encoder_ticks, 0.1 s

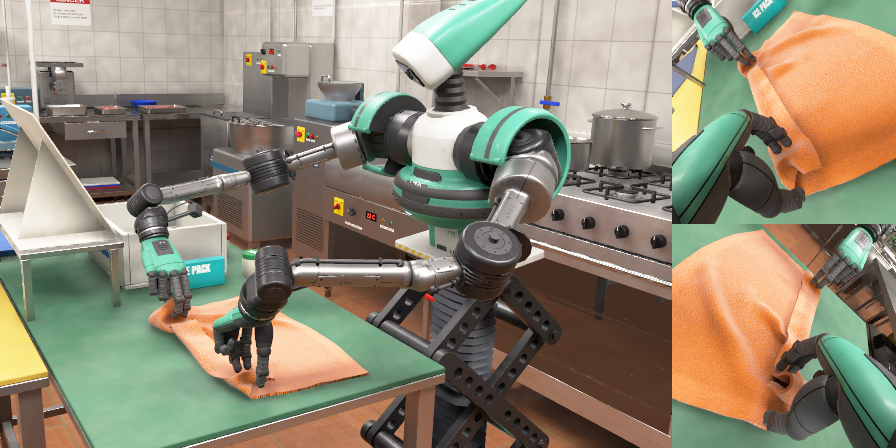R joints 72 34 -64 57 102 -78 -76, 588 -173 36, 0 0 -100, -2 100 0, 49, tips 15 15 125, 24 79 126, 6 80 125, -10 41 65, -21 39 59. L joints 67 32 -54 62 93 -80 -71, 581 162 37, -1 1 -100, 0 100 1, 50, tips 15 -14 124, 24 -79 126, 6 -78 125, -10 -40 66, -21 -39 59. Torso joints 236. Base. Camera 1044 1118 548, -53 -82 -24, -84 54 3
2872,2430,1322,2701,3211,1164,1178,49,15,15,125,24,79,126,6,80,125,-10,41,65,-21,39,59,2805,2416,1436,2754,3110,1138,1236,50,15,-14,124,24,-79,126,6,-78,125,-10,-40,66,-21,-39,59,236,0,0,2048

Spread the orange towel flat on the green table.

2872,2511,1309,2835,3240,1156,1212,50,15,15,125,24,79,126,6,80,125,-10,40,66,-21,39,59,2786,2482,1442,2881,3133,1118,1274,50,15,-14,124,23,-79,125,6,-80,125,-10,-40,66,-21,-39,59,235,0,0,2048
